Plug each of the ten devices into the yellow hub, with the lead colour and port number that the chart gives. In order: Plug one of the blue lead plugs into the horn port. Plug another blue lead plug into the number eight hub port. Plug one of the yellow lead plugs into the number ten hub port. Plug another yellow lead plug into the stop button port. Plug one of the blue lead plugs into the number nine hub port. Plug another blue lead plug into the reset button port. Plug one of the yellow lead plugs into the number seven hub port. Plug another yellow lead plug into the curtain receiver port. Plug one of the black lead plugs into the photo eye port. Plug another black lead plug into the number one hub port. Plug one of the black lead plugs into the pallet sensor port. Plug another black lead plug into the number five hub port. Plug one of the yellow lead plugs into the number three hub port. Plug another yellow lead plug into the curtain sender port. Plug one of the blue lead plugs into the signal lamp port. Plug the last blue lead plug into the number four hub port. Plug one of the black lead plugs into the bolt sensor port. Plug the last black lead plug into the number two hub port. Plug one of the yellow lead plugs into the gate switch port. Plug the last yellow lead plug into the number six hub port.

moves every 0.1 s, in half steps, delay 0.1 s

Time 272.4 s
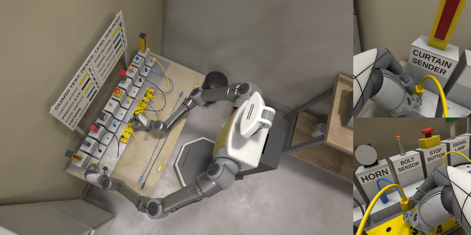C570 R455877366427564474456486589000t517541633i517565637m507548568r489546561e572836407 L398880293478571567596502529002t516463634i517438635m507451568r489453560e508814233

R503474501t504530486 Lt503467485
Rt504530486 Lt503467485
Rt504530486 Lt503467485
Rt504530486 Lt503467485
R504496498t504530486 Lt503467485
R512488493500504500500t504530486 Lt503467485
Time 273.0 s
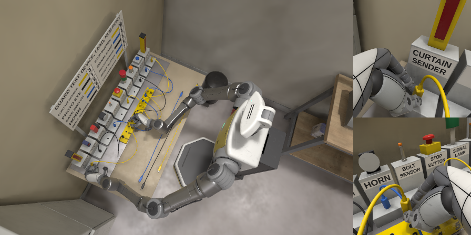C570 R455873366427564474456486589000t517541633i517565637m507548568r489546561e571835408 L398880293478571567596502529002t516463634i517438635m507451568r489453560e508814233

R521476487502510499500t504530486 Lt503467485
R528476490504516498500t504530486 Lt503467485
R532486499504520498500t504530486 Lt503467485
R527496512504520498500t504530486 Lt503467485
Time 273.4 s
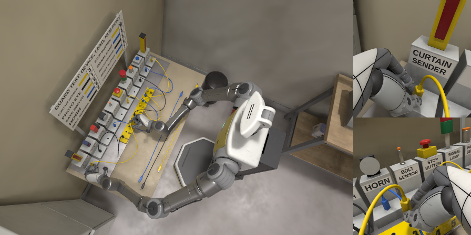C570 R459870364426565482464485592000t517541633i517565637m507548568r489546561e573837405 L398880293478571567596502529002t516463634i517439635m507451568r489453560e508814233

R517506523504520498500t504530486 Lt503467485
R501520528504518498500t504530486 Lt503467485
R489532524502514499500t504530486e483494477 Lt503467485
R483534516502508499500t504530486e480492478 Lt503467485
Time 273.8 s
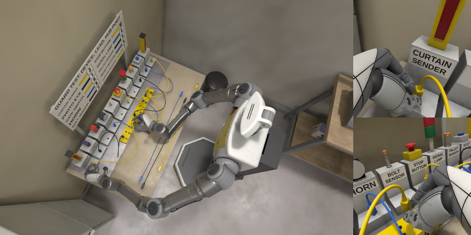C570 R461873369425566493476483596000t517541633i517565637m507548568r489546561e572838401 L398880293478571567596502529002t516463634i517438635m507451568r489453560e508814233

R484530509t504530486e483494481 Lt503467485
R491518499t504530486 Lt503467485
R496506491t504530486 Lt503467485
R495500483t504530486 Lt503467485
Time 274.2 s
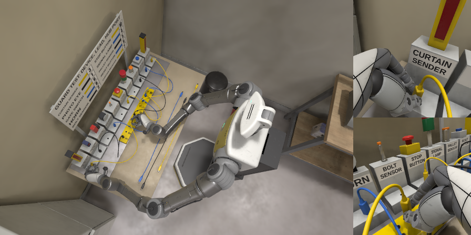C570 R457878370425566495478482596000t517541633i517565637m507548568r489546561e570837397 L398880293478571567596502529002t516463634i517439635m507451568r489453560e508814233

R492498475t504530486 Lt503467485
R492498471t504530486 Lt503467485
R493498475t504530486 Lt503467485
Rt504530486 Lt503467485
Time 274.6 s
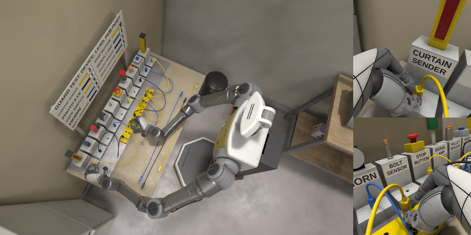C570 R455878366425566495478482596000t517541633i517565637m507548568r489546561e568836393 L398880293478571567596502529002t516463634i517439635m507451568r489453560e508814233

R503496501t504530486 Lt503467485
Rt504530486 Lt503467485
Rt504530486 Lt503467485
Rt504530486 Lt503467485
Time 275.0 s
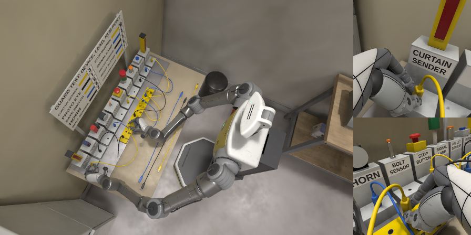C570 R455878364425566495478482596000t517541633i517565637m507548568r489546561e568836392 L398880293478571567596502529002t516463634i517439635m507451568r489453560e508814233

Rt504530486 Lt503467485
Rt504530486 Lt503467485
R503500503t504530486 Lt503467485
R503502503t504530486 Lt503467485
R503506503t504530486 Lt503467485
R503508501t504530486 Lt503467485
R503508501t504530486 Lt503467485
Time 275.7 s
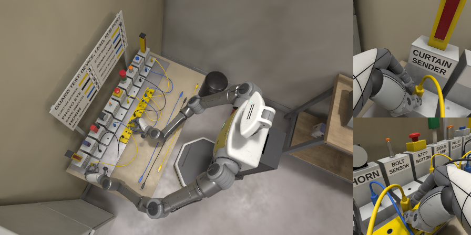C570 R455880364425566495478482596000t517541633i517565637m507548568r489546561e568836391 L398880293478571567596502529002t516463634i517439635m507451568r489453560e508814233

R503506501t504530486 Lt503467485
R503504501t504530486 Lt503467485
Rt504530486 Lt503467485
Rt504530486 L503496501t503467485
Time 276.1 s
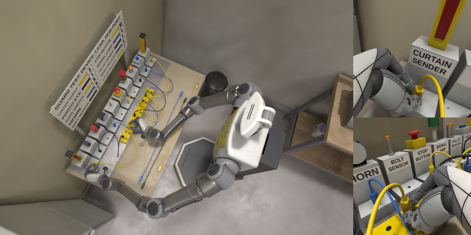C570 R455881364425566495478482596000t517541633i517565637m507548568r489546561e568837391 L398880293478571567596502529002t516463634i517438635m507451568r489453560e508814233

Rt504530486 Lt503467485
Rt503530486i507463482 Lt503467485
Rt502523490i506470486m500500502r500500502 Lt503467485
Rt500506498i502488495m500499507r500499506 Lt503467485
R501498502t499493501i500502499r500496508 Lt503467485
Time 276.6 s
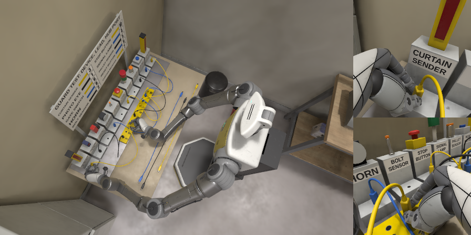C570 R455881364425566495478482596000t517540633i517565636m507548570r489546563e568837391 L398880293478571567596502529002t516463634i517439635m507451568r489453560e508814233

Rt498491501i499505499m499499509r500497508 Lt503467485
R503498501t498491500i499506499r500499505 Lt503467485
Rt499493500m500500505 Lt503467485
Rt499494500i500502500 Lt503467485
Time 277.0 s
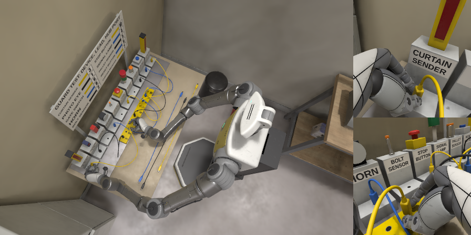C570 R455881365425566495478482596010t516532633i516570635m507547579r489543571e568837391 L398880293478571567596502529002t516463634i517439635m507451568r489453560e508814233

Rt499495501m500500501 Lt503467485
Lt503467485
R503498501i500499500 Lt503467485
R501494502494500496500 Lt503467485
R499490503486502493500 Lt503467485
R496486506481502491500t500499501e491492510 Lt503467485
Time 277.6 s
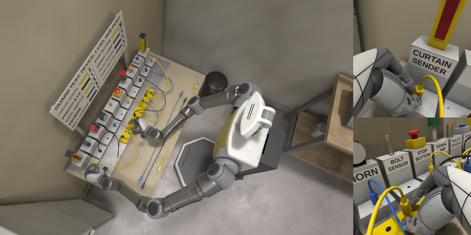C570 R455881365426567494478484596013t515529634i517570635m507547580r489543571e568837391 L398880293478571567596502529002t516463634i517439635m507451568r489453560e508814233

R496486506480500489500t501502500 Lt503467485
R498488505488500492500t501503500 Lt503467485
Lt503467485
Lt503467485
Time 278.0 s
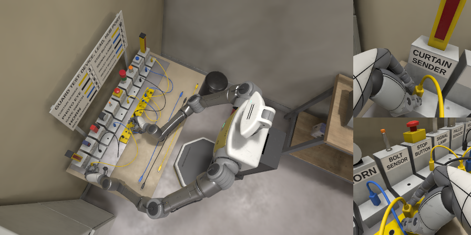C570 R454879365431571486478498598012t515530635i517570635m507547580r489543571e567836394 L398880293478571567596502529002t516463634i517439635m507451568r489453560e508814233

Rt500501500 Lt503467485
Rt501502500 Lt503467485
Rt501505500i500496500 Lt503467485
Rt501505500 Lt503467485
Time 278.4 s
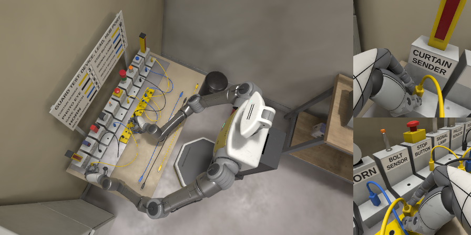C570 R454879365431571486479498598009t516532635i517569635m507547580r489543571e567836394 L398880293478571567596502529002t516463634i517439635m507451568r489453560e508814233

Rt501505500i500496500 Lt503467485
Rt500499500i500496500 Lt503467485
Ri501496500 Lt503467485
Ri501495500 Lt503467485
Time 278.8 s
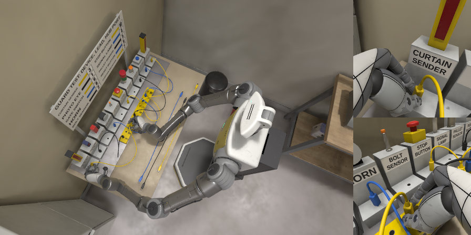C570 R454879365431571486479498598005t516535635i517565635m507547580r489543571e567836394 L398880293478571567596502529002t516463634i517439635m507451568r489453560e508814233

Ri501495500 Lt503467485
Ri500495500 Lt503467485
Rt501513497i501490497m500500499r500500499 Lt503467485
Rt503527491i504478490m500500497r500500497 Lt503467485
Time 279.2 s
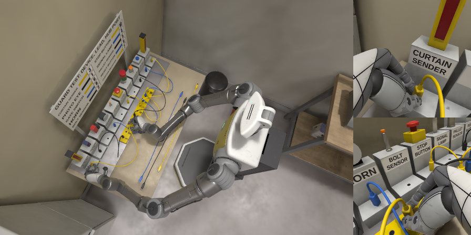C570 R454878365431571486479498598004t516533635i517560636m507547580r489543571e567836394 L398880293478571567596502529002t516463634i517439635m507451568r489453560e508814233

Rt505538484i507468482m500500496 Lt503467485
Rt505536485r500500497 Lt503467485
Rt504536485m500500497r500500497 Lt503467485
Rt504535484m500500497r500500497 Lt503467485
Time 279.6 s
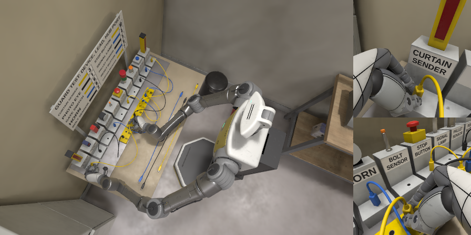C570 R454879365431571486479498598002t516535635i517560635m507547576r489543567e567836394 L398880293478571567596502529002t516463634i517439635m507451568r489453560e508814233

Rt505536484i507468483m500500497r500500497 Lt503467485
Rt505536484m500500497r500501497 Lt503467485
Rt505536485m500500497r500501497 Lt503467485
R503502501t505536484m500500497r500501497 Lt503467485
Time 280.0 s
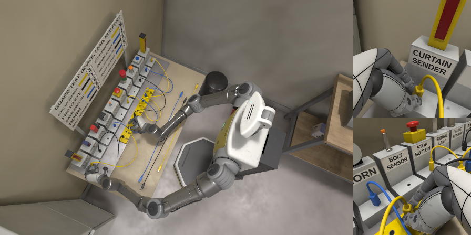C570 R454879365431571486479498598001t516536634i517560636m507547573r489544564e567836394 L398880293478571567596502529002t516463634i517439635m507451568r489453560e508814233

R503510501t505536484m500500497r500501498 Lt503467485
R503518501t505536484i507467482m500500497 Lt503467485
R503522503t505536484m500501497r500502499 Lt503467485
R505522502t505536484 Lt503468485
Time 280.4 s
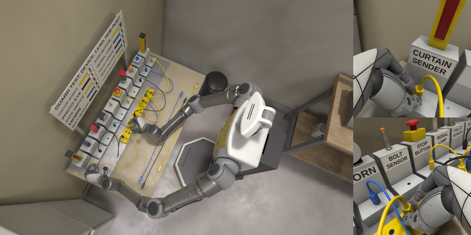C570 R454880365430570486478498598001t516536634i517560636m507547569r489545561e568836393 L398880293478571567596502529002t516463634i517438635m507451568r489453560e508814233

Rt504535484 Lt503468486
Rt504535484 Lt503468486
Rt504535484 Lt503467485
Rt504535484 Lt503467485
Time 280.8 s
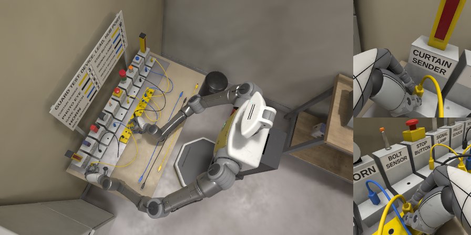C570 R454880365430570486479498598001t516537634i518561636m507548568r489547560e568836393 L398880293478571567596502529002t516463634i517438635m507451568r489453560e508814233

Rt504535484 Lt503467485
R503520501t504535484 Lt503468486
R503524501t504535484 Lt503468486
R503526503t504535485 Lt503468486
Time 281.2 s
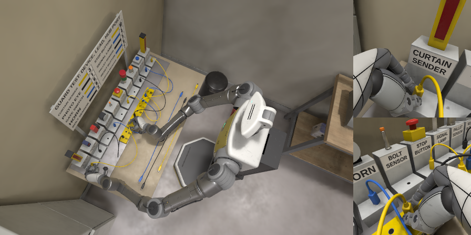C570 R454880365430570486479498598001t516537634i518561636m507548568r489547560e568836393 L398880293478571567596502529002t516463634i517438635m507451568r489453560e508814233

R505526502t504534485 Lt503467485
Rt504534485 Lt503467485
Rt504533485 Lt503467485
Rt504533485 Lt503468486
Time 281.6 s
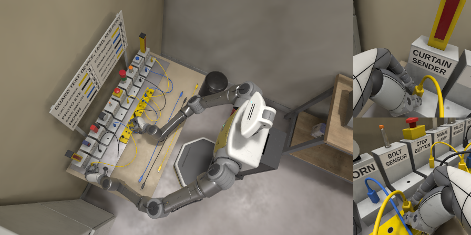C570 R453882365430570486478498598001t517538634i518562636m507548568r489547560e568836392 L398880293478571567596502529002t516463634i517438635m507451568r489453560e508814233

Rt504533485 Lt503468486
Rt504533485 Lt503467485
R505508502t504533485 Lt503467485
R505496502t504533485 Lt503467485
R505492502t504533485 Lt503467485
Rt504533485 Lt503467485
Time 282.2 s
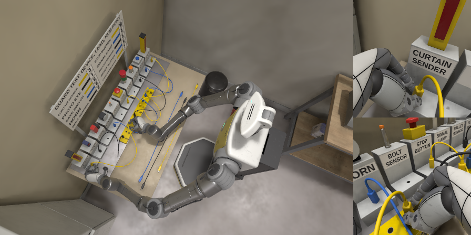C570 R453881365430571486478498598001t517538634i517562636m507548568r489547560e568836392 L398880293478571567596502529002t516463634i517439635m507451568r489453560e508814233

Rt504534485 Lt503467485
Rt504534485i507465482 Lt503467485
Rt504534485 Lt502471488i506530485
R504496500t503528488i506470486m500500501r500499501 L504498500t501486496i503514495
R504498500t501512495i502487494m500498504r500498505 L504500500t500501500i501500500
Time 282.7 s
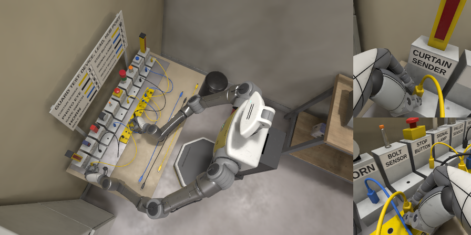C570 R454881365431571486479498598001t516538634i517562636m507548568r489547561e568836393 L398880293478571567596502529002t516463634i518438635m507451568r489453560e508814233

Rt499497500i500504499m500497508r500498507 Li500499500
Rt499493500i499508499m500499507 L503500501
Rt498492501i499509500r500499506 Lt500500499i499500500
Ri499507500m500500502r500499505 Lt500501500i499499500
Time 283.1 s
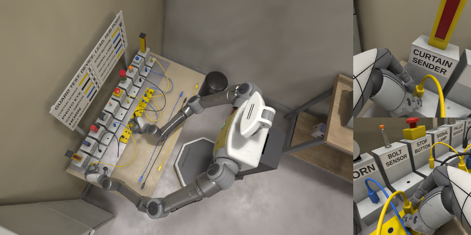C570 R454881365431571486478498598009t516532634i516569635m507546576r489544568e568836392 L398881293478571567596502529005t516466634i517436636m507451568r489453560e508814233

R510486502t500498500i500502500m500500502 L506488498t499504499i499494499m500500502r500501502
R518470506i500499500m500500502e504500520 L507474491t499506500i499492499m500499504r500502505
R532444508m500500502e510500533 L510452478t499504500m500502507r500503507
R541418509m500500502e514502538 L513432469t500501500i500497500m500501504r500502507
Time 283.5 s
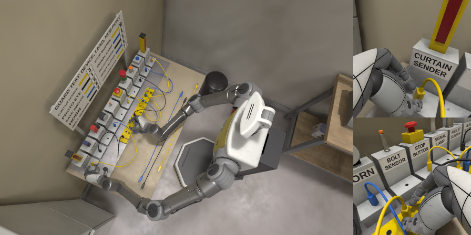C570 R457875366431571486478498598012t515530634i516572635m507546578r489544572e570837397 L399876291478571567596502529014t515471634i516429635m507452572r489455565e508810228

R549402514509494490500m500501502e507494543 L515414468487506501500t500499500m500503505r500501506
R555398522520486476500e494482548 L516406471468512503500m500501504
R566416542528482469500e495476561 L529412472458514503500m500501504
R581446561533480464500e509478572 L554428475452516501500
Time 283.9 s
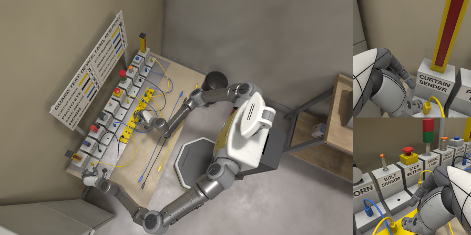C570 R467857369440579489471492595012t515530634i516571635m507547580r489544572e571836405 L401860285479579557597508524012t515470634i517428635m507454577r489457571e505793218

R590470574532478462500e521480580 L579450481452516501500m500499502
R594482577532478462500e528478581 L597468487451516502500
R594490577534480462500e529476579 L602484494451516501500
R592496578534480462500e530470576 L601492496452516501500m500499501
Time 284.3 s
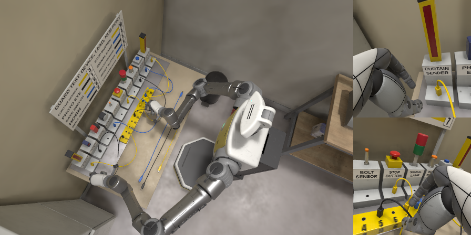C570 R490851387466594504451479585012t515530634i516571635m507547580r489544572e578830426 L421851279482595524598517507012t515470634i517428635m507453579r489456571e505764209

R590502579534480462500e535468576 L600502499452516499500
R590504579532480463500e540464574 L600506501450516500500
R591506581531480461500e543462571 L603508502451516501500
R593510580533480460500e544460568 L604510504451516501500
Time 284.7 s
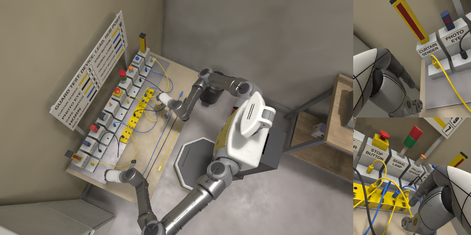C570 R510852405490597523433476570012t515530634i516571635m507547580r489544572e588823442 L442852277481598492598519490013t515470634i517429635m507453580r489456571e505759208

R592516578534478462500e547458565 L602520504451516501500
R590520579532478463500e552456561 L599528503451516501500
R589530577532480463500e553458553 L594538501451516501500
R589540575532480463500e552460545 L590548503451514501500
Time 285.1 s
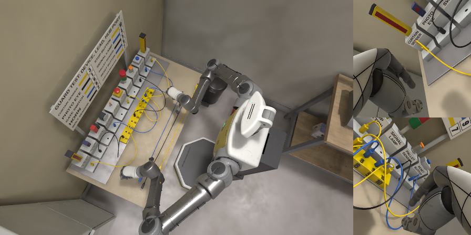C570 R530856422510588546417482553012t515530634i516571635m507547580r489544572e600814456 L463857275476589462595514473013t515470634i517429635m507453580r489456571e501766214

R582558569532480463500e545470533 L580564505451514501500e462578573
R572576561532480463500e532484519 L565580505451514501500e465590582
R553580543523486473500e521502504 L543578503463512500500e480580570
R529574522510494487500e516514496 L523568503482506499500e493560544
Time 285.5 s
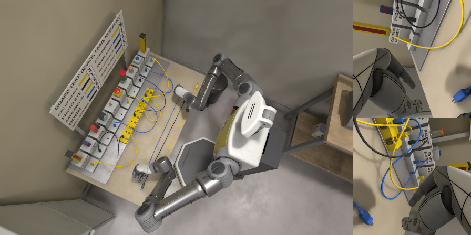C570 R545869435522573565408493539012t515530634i516571635m507547580r489544572e607810460 L476870275470574439592506461013t515470634i517429635m507453580r489456571e496779225

R514548507e508512492 L511542500
R506518499 L506516498498500501500
hold
hold
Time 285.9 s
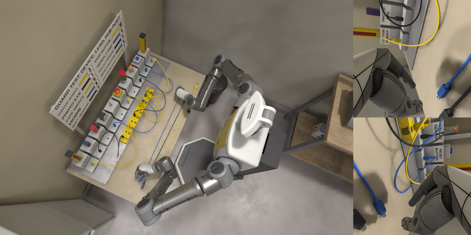C570 R547877436524571567407495537012t515530634i516571635m507547580r489544572e609812459 L477877275469570436592504460013t515470634i517429635m507453580r489456571e495787231

hold
hold
L500498500
R501498497 L499500498
hold
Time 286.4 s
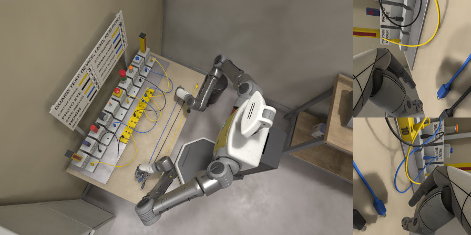C570 R547877436523571566407495538012t515530634i516571635m507547580r489544572e609812459 L477877275469570436591504460013t515470634i517429635m507453580r489456571e495787231

hold
hold
R500532500502506499500 L504530498502506499500
R499564498502510499500 L507560497502512499500
R501564497 L506562498501510502500e505534513
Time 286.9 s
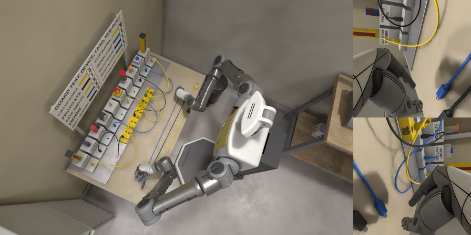C570 R547880436525571566408495539012t515530634i516571635m507547580r489544572e609814458 L477880275468571437591504458013t515470634i517429635m507453580r489456571e496789231

R501546497 L504546498
R502532499e494508492 L504530498
R502518499 L504518500
R502508499498500501500
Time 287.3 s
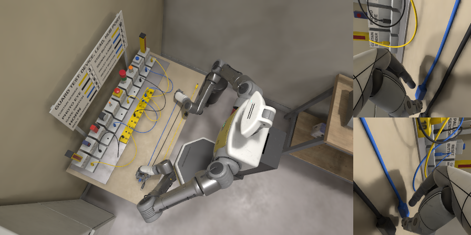C570 R547891436527570566409496542012t515530634i516571635m507547580r489544572e608819454 L478891274465571438589505455013t515470634i517429635m507453580r489456571e497795233

hold
L502498499
hold
Rt500501500i500498500 Li499500500
Rt500504500i500495500 Lt501497500i500503500
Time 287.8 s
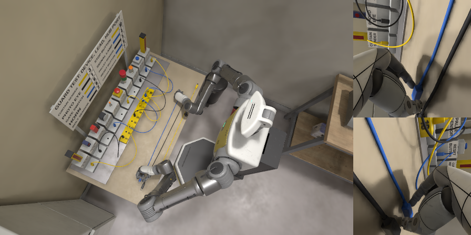C570 R547892436527571565409496542012t515530634i516571635m507547580r489544572e608820454 L478892274465571439589505455013t515470634i517429635m507453580r489456571e497796233

hold
Rt501504500i501495500 Lt500497500i500503500
Rt501504500i501495500 Lt501497500i500503500
Ri501495500 Li500503501
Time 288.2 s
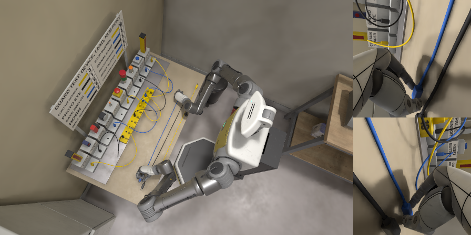C570 R547892436527571565409496542005t516535634i517565636m507547580r489544572e608820454 L478892274465571439589505455008t516467634i517431635m507453580r489456571e497796233

Rt500501500i500499500 Lt500497500i500503500
Rt501511497i502488496m500500499r500500498 Li500505500
Rt502523491i504477490m500500496r500500497 Lt500497501i500506500
Rt504532485i506468483r500500497 Lt500501500i500501500
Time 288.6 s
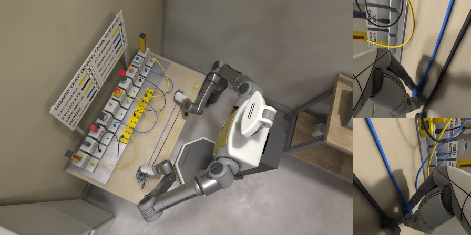C570 R547892436527571565409496542002t516536634i518563636m507547580r489544571e608820454 L478892274465571439589505455004t516464634i517435636m507453580r489456571e497796233

Rt504531486i505469484m500500496r500500497 Lt501489497i502511496m500500499r500500499
Rt503531486i504468483m500500497r500500497 Lt502476490i504523489m500500496r500500497
Rt503531486i505469484m500500497r500500497 Lt504467485i506530484
Rt504531486m500500497r500500497 Lt504468485i506529485m500500497r500500497
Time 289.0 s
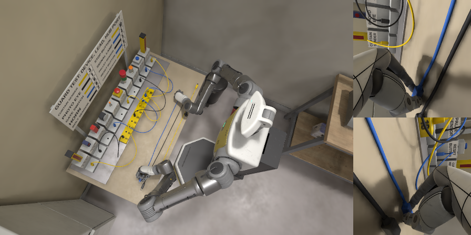C570 R547892436527571565409496542001t516538634i518562635m507547574r489544567e608820454 L478892274465571439589505455001t516463634i517438635m507452578r489456569e497796233

Rt504531486m500500497r500501497 Lt504468485i506530485m500500497r500500497
Rt504531486m500500497r500501497 Lt504469486m500500497r500500497
Rt504531486m500500497r500501497 Lt503469486m500500497r500500497
R500492500t504531486m500500497 L501492502502500499500t504469486m500500497r500499497
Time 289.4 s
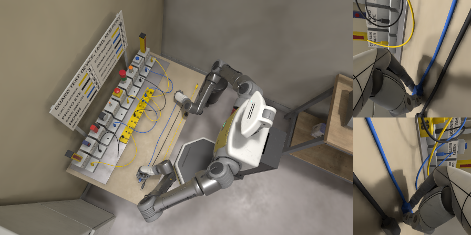C570 R547892436527571565409496542001t516538634i518562635m507547571r489545563e608820454 L478892274465571439589505455001t517462633i517437635m507452574r489456565e497796233

R497464497497502503500t504531486m500501498r500501498 L501462508504498500500t504469486m500500497r500499497
R493434494491504508500t504531486m500501498 L500428515512492503500t504469486m500500497r500499497e493464483
R490410491481508517500t504531486r500502499 L500406522525484507500t504469486m500500497r500499498e493452475
R489400494475512524500t504531486 L501394528536476508500t504469486m500500497e500454470
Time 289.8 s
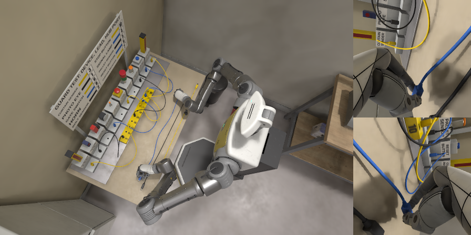C570 R545883435525575561410494544001t516538634i518562635m507548568r489546561e609817456 L477882277466575442591509459001t517462634i517437635m507452571r489455562e497792231

R484396494472512527500t504531486e523456534 L503394538541472511500t504469486m500499498r499498499e502462473
R480400493471512528500t504531486e519458529 L503400547541472511500t504469486e499476487
R459412496469514529500t504531486e507466521 L497416564541472511500t504469486e491496510
R436430497469514529500t504531486e491478510 L494436583542472512500t504469486e486516534
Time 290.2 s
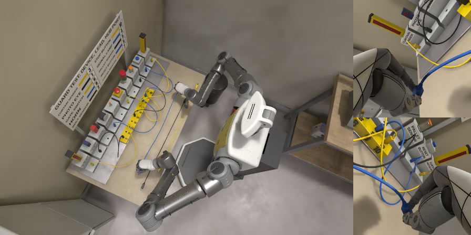C570 R539860432511592538418486556001t516538634i518562635m507548568r489547560e614807464 L478859289471589464596526486001t517462634i517437635m507451568r489453560e496783226

R419448498471512530500t504531486e481488502 L489454596544472512500t504469486e482534555
R410462499471512530500t504531486e477498497 L489466601543472510500t504469486e484542564
R408472498471512530500t504531486e475506493 L489476602541472511500t504469486e487550571
R406478499469512530500t504531486e473512488 L489480602542472512500t504469486e492554577
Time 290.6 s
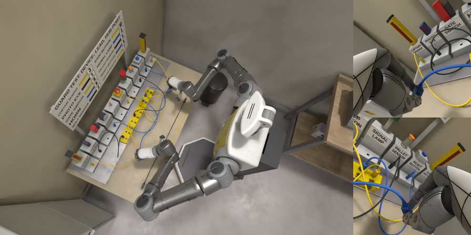C570 R521852432495598520426484565001t516538634i518562635m507548568r489547560e611805464 L475852308470594485594532512001t517462634i517437635m507451568r488453560e494789235

R407486501469512530500t504531486e474518485 L489486602542472512500t504469486e497554580
R407490501469512530500t504531486e474522481 L489490602541474511500t504469486e489532587
R404494500469512530500t504531486e472528475 L488492605542474512500t504469486e482508597
R404498500469514530500t504531486e468532470 L487494603542474512500t504469486e488506594
